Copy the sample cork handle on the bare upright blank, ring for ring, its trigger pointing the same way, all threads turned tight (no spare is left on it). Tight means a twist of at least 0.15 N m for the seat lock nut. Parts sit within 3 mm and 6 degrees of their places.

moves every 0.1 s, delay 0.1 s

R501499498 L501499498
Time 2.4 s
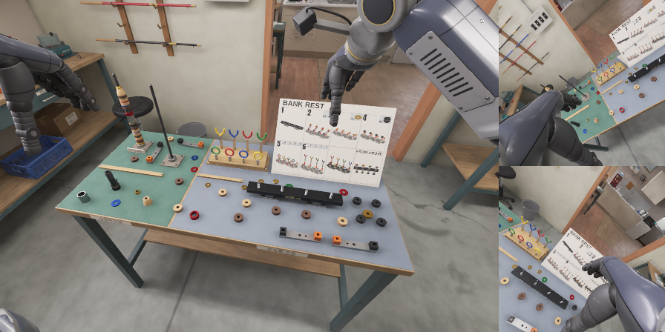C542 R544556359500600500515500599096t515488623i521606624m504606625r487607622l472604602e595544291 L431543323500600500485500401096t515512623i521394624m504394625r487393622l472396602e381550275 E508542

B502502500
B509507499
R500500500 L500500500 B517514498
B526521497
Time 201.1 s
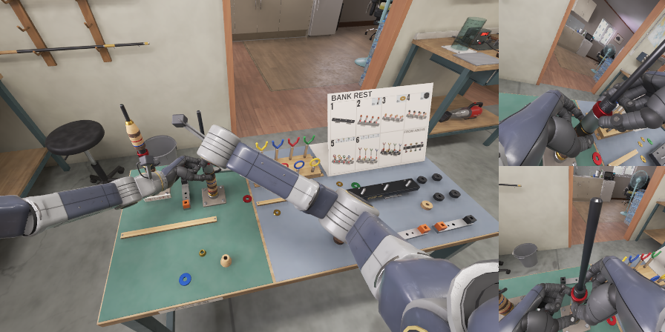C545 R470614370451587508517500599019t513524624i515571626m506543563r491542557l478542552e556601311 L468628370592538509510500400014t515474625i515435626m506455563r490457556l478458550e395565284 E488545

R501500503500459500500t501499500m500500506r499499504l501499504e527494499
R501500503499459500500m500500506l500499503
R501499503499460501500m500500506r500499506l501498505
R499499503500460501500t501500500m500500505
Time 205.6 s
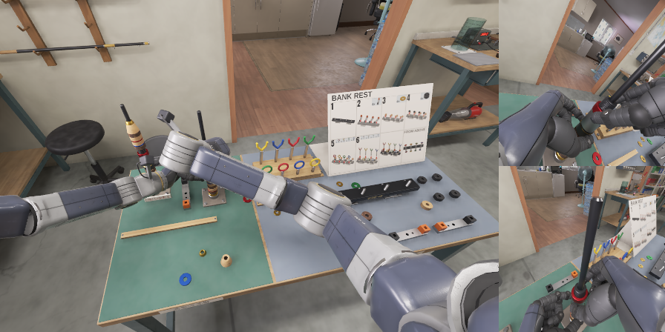C545 R470614370462587532564500577020t515522624i515571626m507543572r490540564l479539557e546598313 L469628370592538509510500400014t515474625i515435626m506455563r490457556l478458550e395565284 E488545

R502499502500457501500m499501502
R502499503500457501500e539502495
R501499503500457500500
R501499503500457500500
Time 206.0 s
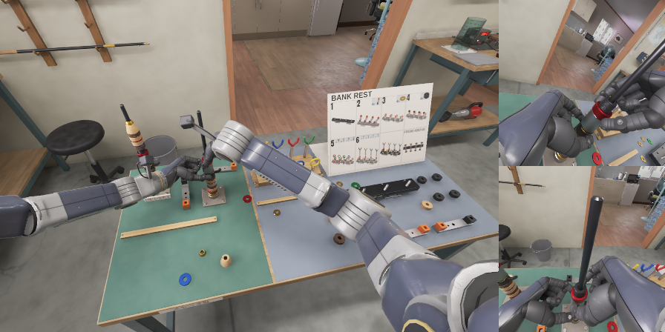C545 R470614370451587498496500600020t515522624i515572626m506543574r490540566l479539559e562599311 L468628370592538509510500400014t515474625i515435626m506455563r490457556l478458550e395565284 E488545

R500499504500458501500
R499498504500459501500
R498499503500459501500
R498498502500461501500
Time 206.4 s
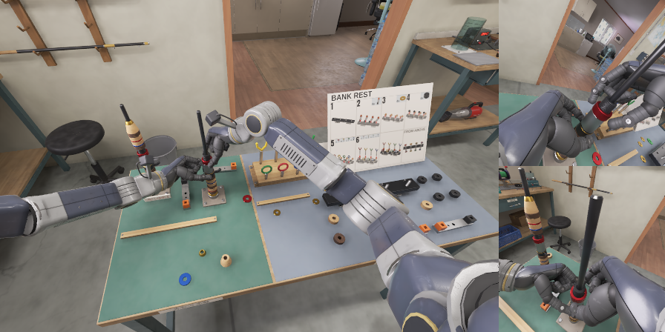C545 R471614371461587469438501579020t515522624i515572626m506543574r490540566l479539559e561593315 L468628370592538509510500400014t515474625i515435626m506455563r490457556l478458550e395565284 E488545

R498498501500466501500
R497499500500469500500
R498499499500475500500
R499498498501487501500
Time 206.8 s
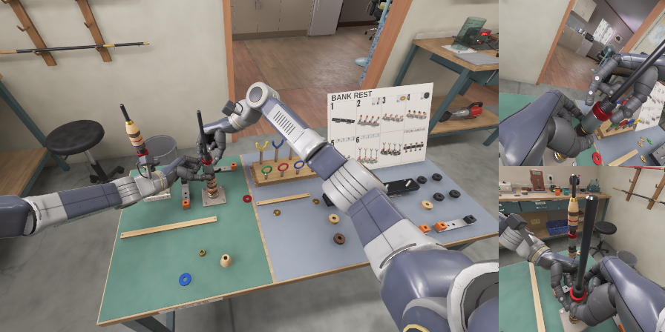C545 R470614371477586455411501546020t515522624i515572626m506543574r490540566l479539559e547582320 L468628370592538509510500400014t515474625i515435626m506455563r490457556l478458550e395565284 E488545

hold
hold
hold
Rt500504500i500493499 Lt501478493i504524491m500500501r500500501l501500501
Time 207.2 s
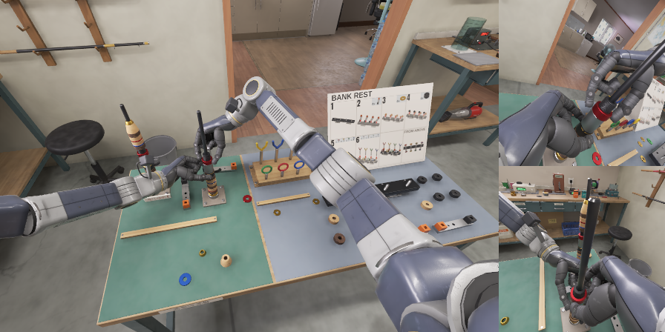C545 R470614371479587454408499540020t515522624i515572626m506543574r490540566l479539559e546581321 L468628370592538509510500400014t515474625i515435626m506455563r490457556l478458550e395565284 E488545

Lt503466486i506535483
Ri500494500 Lt504461483i508539479
Ri501497500 Lt504460482i508540478
Rt502518495i503482494m500500498r500500498l500501499 Lr500500499
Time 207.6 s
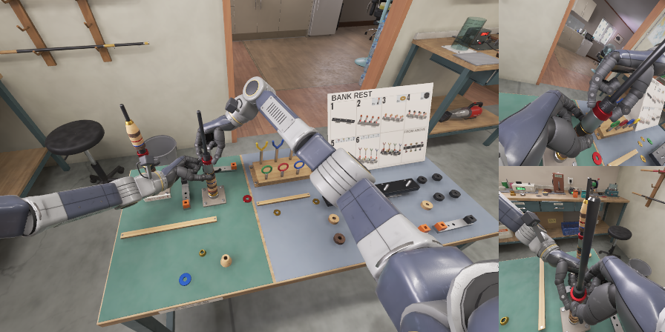C545 R470614371479587455409499540016t515524624i515568626m506543574r490540566l479539559e546581321 L469628370592538509510500400013t515473624i515436625m506455563r490457557l478458551e395565284 E488545

Rt504532488i506469486m500500497r500500497l501500497 Lm500500499
R500499499500501500500t505538483i507463481
R501499498500504500500i507465483m500500497r500500497l501501497
R502499498500508500500t504538483i507464482m500500497r500500497l501500497
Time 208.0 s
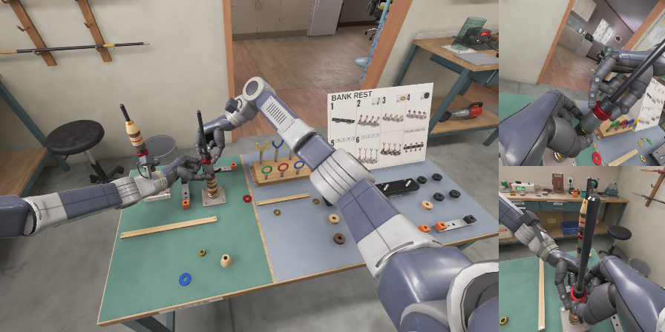C545 R470614371479587455409500542013t515526624i515565625m506544571r490540563l479539557e547583320 L469628370592538509510500400012t515473624i515435625m506455563r490457556l478458551e395565284 E488545

R502499498500514500500m500500497e520512496
R502499498500520500500m500500497r500500497l500500498
R503499497500525500500
R503499497500528500500m500500497r500501497l500501498
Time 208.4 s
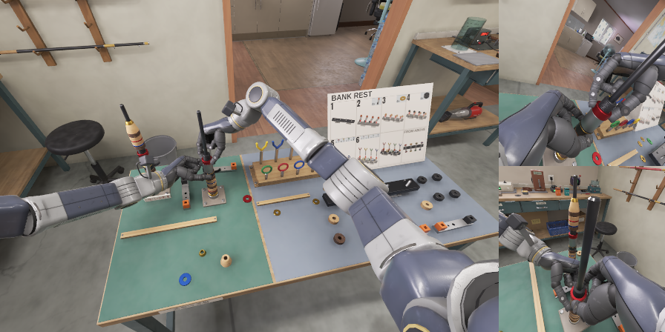C545 R470614371469587461422500562013t514527624i516566625m506544567r490540560l479539554e558590317 L468628370592538509510500400012t515473624i515435625m506455562r490457556l478458551e395565284 E488545

R502499497500529500500
R501499497500524501500t506537484m500500497
R500499498500513501500m500501498r500501499l500501499
hold
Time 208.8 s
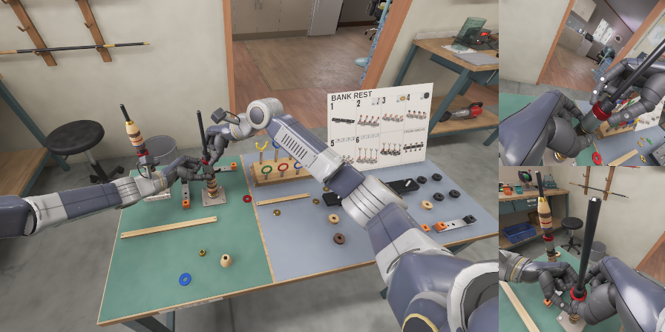C545 R470614371456587476451500587013t514527624i516566625m506544564r490541557l479540552e564595313 L468628370592538509510500400012t515473624i515435625m506455562r490457556l478458551e395565284 E488545

hold
Rm500501499r499501499l500501499
hold
hold
R500498499
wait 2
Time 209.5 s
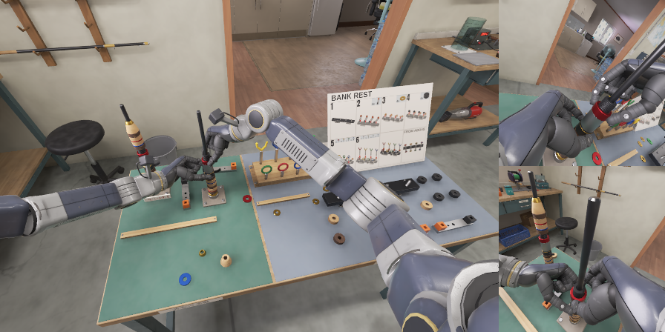C545 R470614371456587476451500587014t514527624i516566625m506545562r490542556l478542551e564595313 L468628370592538509510500400012t515473624i515435625m506455562r490457556l478458551e395565284 E488545

R500499498500507500500e503498500
R500499498500515500500
R501499497500524500500t507538483r500501499
R501499496500529500500
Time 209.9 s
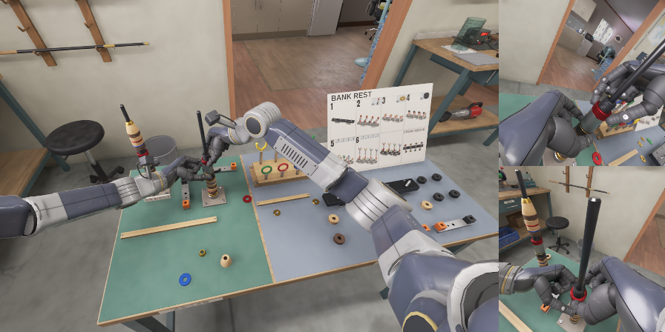C545 R470614370452587485470501596014t515527624i516566625m506545562r490542556l478542551e566596312 L468628370592538509510500400012t515473624i515435625m506455562r490457556l478458551e395565284 E488545

R500498497501520500500
hold
hold
hold
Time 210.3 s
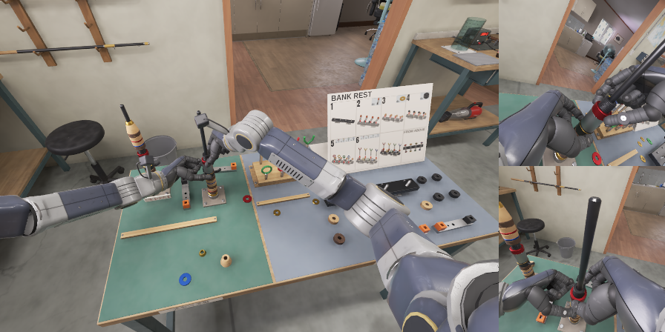C545 R471614370451587494488500599014t515527624i516565625m506545562r490543556l478542550e565597312 L468628370592538509510500400012t515473624i515435625m506455562r490457556l478458551e395565284 E488545

R499499498500507500500
R499499497500515500500
R499499496500523500500e486501503
R499499496500528500500e480499504
